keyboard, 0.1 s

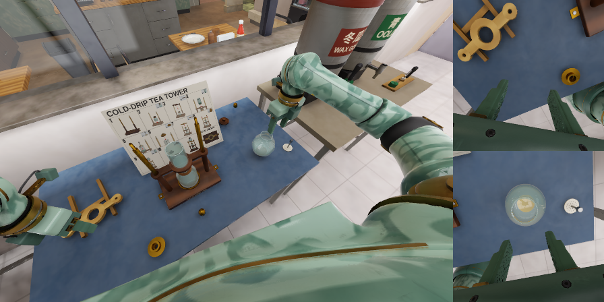R 188 413 391, -1 100 2, 85 0 52, 50. L -384 433 60, -1 100 0, 99 1 -14, 60. Base. Camera 636, 0 83 56, 100 0 0

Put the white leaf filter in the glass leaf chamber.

R> d16 f13 w10
